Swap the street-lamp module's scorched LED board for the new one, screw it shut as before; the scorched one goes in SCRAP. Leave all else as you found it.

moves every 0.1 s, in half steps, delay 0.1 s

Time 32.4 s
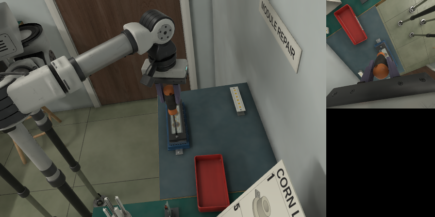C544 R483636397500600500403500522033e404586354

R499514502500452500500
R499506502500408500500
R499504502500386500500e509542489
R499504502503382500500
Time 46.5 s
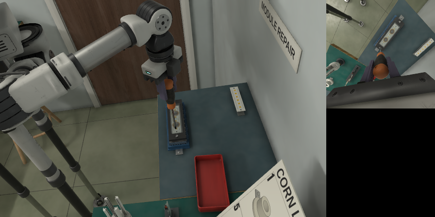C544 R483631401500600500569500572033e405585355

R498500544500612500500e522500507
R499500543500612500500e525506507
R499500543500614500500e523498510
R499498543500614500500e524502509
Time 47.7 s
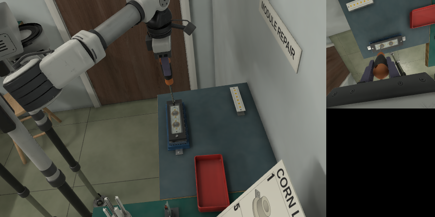C544 R482631428500600500489500401033e419582362

R501500541502612501500e530506516
R500502538500610503500e528502517
R499510527499602502500e517494514
R499518517500588500500e515514504
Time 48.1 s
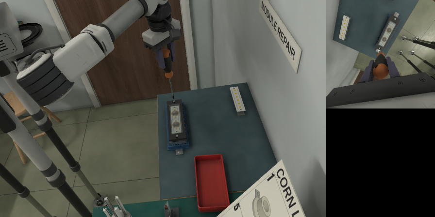C544 R482631437500600500420500440033e425583366

R499518507500566500500e510516500
R500514503500546500500e503506500
R500508500500528500500
R498506499500518500500
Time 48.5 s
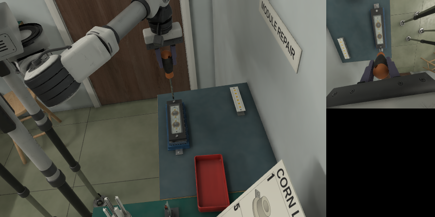C544 R482635439500600500400500490033e427584366

hold
hold
R500500500500500500500
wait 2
R502502501
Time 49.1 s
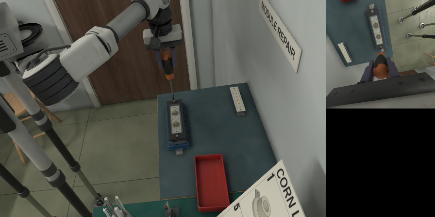C544 R482636439500600500400500496033e427584366

R502504504
R500508503
R500510500
R500510500
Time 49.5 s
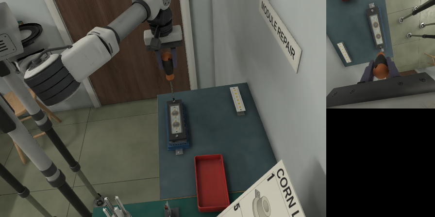C544 R482638439500600500400500496033e427584366

R500510500
hold
hold
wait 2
R500506500500494500500
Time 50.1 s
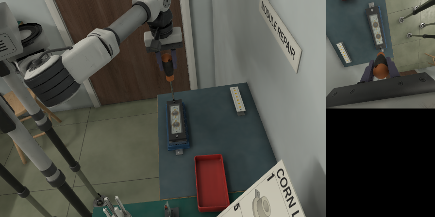C544 R482638439500600500400500496033e427585366

R500506500500456500500
R502506501500414500500
R502506501500392500500
R500506500501386498500e515548494
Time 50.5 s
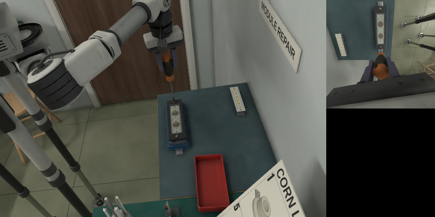C544 R482638439500600500406500465033e429588366

R500506500501386498500
R499506502501388498500
R500506500500388500500e502514497
R500504500500388500500e500506497
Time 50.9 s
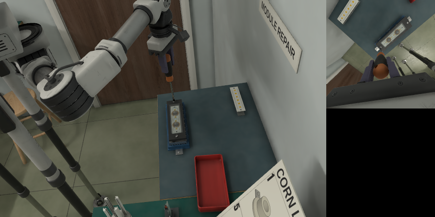C544 R481639439500600500462500408033e431596365

R500504500500388500500e497498498
R498504499501386498500e496496499
R498504499503386500500
R500504500500388500500e498498499
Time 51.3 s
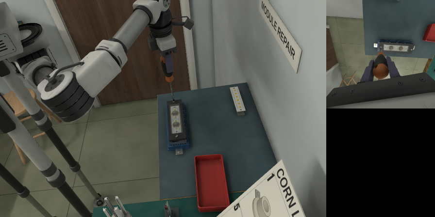C544 R481638439500600500551500414033e431597365

R500504500500388500500e500500500
R501504498500388500500e500508497
R501504498500388500500e497498498
R501504498502388501500
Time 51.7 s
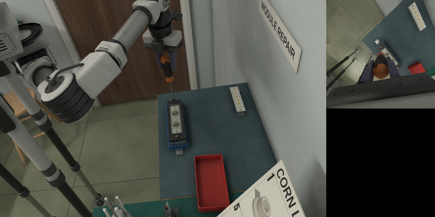C544 R481638439500600500598500479033e431596365

R501504498500386500500e496492499
R500504500500386500500
R501504498501388498500e500510497
R501504498500388500500e497498498
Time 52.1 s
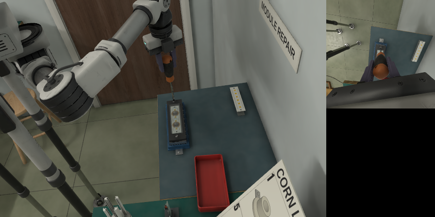C544 R481638439500600500587500549033e431596365

R501504498500388500500
R500504500500394500500e502502501
R502504501500432500500
hold
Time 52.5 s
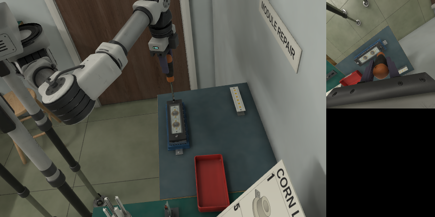C544 R481638439500600500519500598033e431597365

R500504500500496500500
hold
R500504500500492500500
R501504498500454500500e502502501
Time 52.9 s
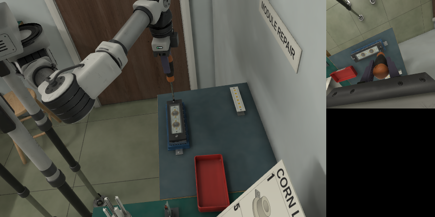C544 R481638439500600500514500599033e431597365

R501502498500420500500e496490499
R501494498500438500500
R500486500500484500500
R500486500500544500500e492470504
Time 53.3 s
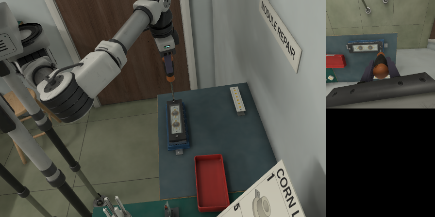C544 R482638439500600500475500597033e431595365

R500492500498592499500
R498498499500614500500e488468503
R497500500500616500500
R500500500500616500500
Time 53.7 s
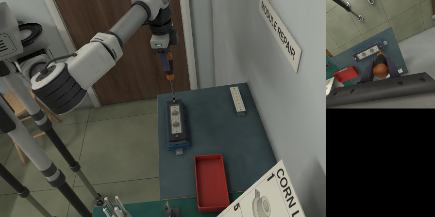C544 R481636439500600500529500596033e429589366

R500498500500616500500e488468506
R500500500500618500500e496490502
R500500500500618500500e501504498
R499500502500618500500e501504498
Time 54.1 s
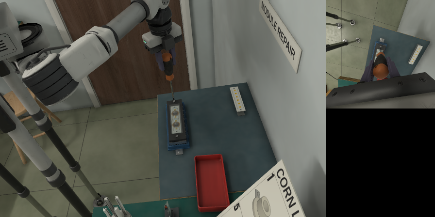C544 R481636439500600500595500530033e427584366

R499500502500618500500e500500500
R499500502500616500500e502502501
R500500500500616500500e502502501
R502500501500618500500e504506501
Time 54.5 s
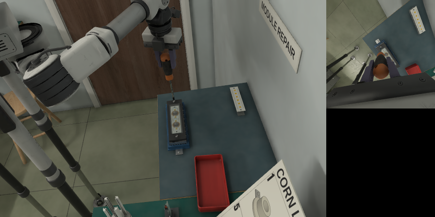C544 R481636439500600500590500456033e427584366

R502498501499618502500e500494503
R502498501499618502500e503500502
R500500500500618500500e499496502
R500500500500616500500e501504498
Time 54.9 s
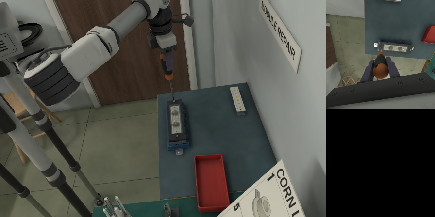C544 R481636439500600500525500403033e427584367

R501500498499616502500e499494502
R502500501499618502500e503500502
R500500500498618499500e499496502
R500498500498618499500e501504498
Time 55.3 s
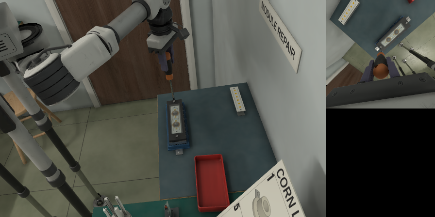C544 R482636439500600500442500418033e427584367

R501498498500610500500e500500500
R501500498502570501500
hold
R500500500500504500500
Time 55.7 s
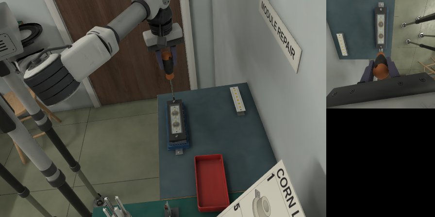C544 R482636439500600500402500479033e427584366

hold
hold
R499508502
R499516502500492500500
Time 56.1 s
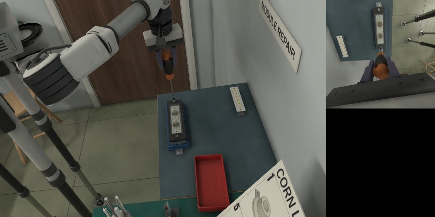C544 R482637439500600500402500479033e427584367

R499514502500452500500
R500506500500408500500
R500504500500388500500
R500504500500382500500e516552492
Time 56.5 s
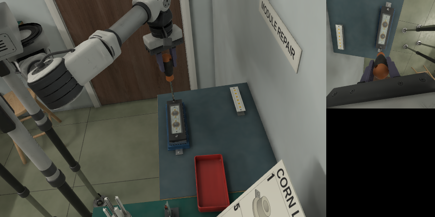C544 R482638440500600500415500448033e429587366

R500504500501382498500
R500504500503382500500e508532496
R500504500503382500500e498508496
R500504500501380498500
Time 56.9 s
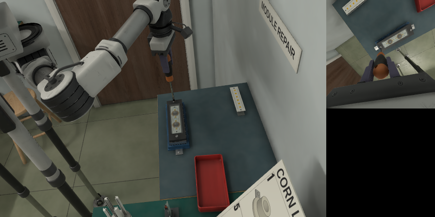C544 R481638439500600500495500400033e431596365

R500504500501380498500e496496499
R500504500500382500500
R498504499503382500500e497504498
R500504500503382500500e497500498
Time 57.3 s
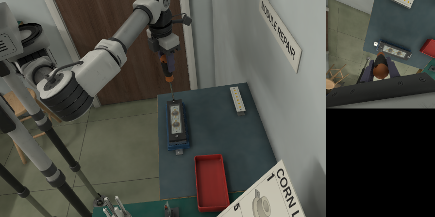C544 R481638439500600499573500431033e431596365

R500504500502382501500
R500504500500380500500e498498499
R500504500502380501500
R500504497503382500500e494502495
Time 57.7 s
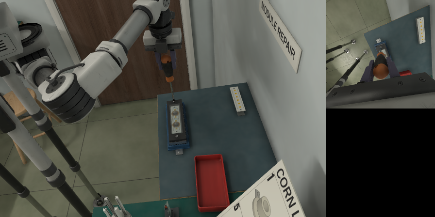C544 R481638439500600499599500511033e431596365

R501504498502382501500e497498498
R500504500502382501500e498500499
R502504501500380500500e498498499
R500504500500380500500
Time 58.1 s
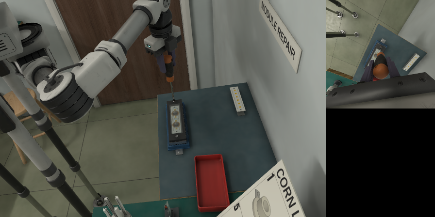C544 R481638439500600500556500583033e431596365

R500504500500382500500e500502500
R502502501500390500500e499492502
R501494498502430501500
R500486500500480500500
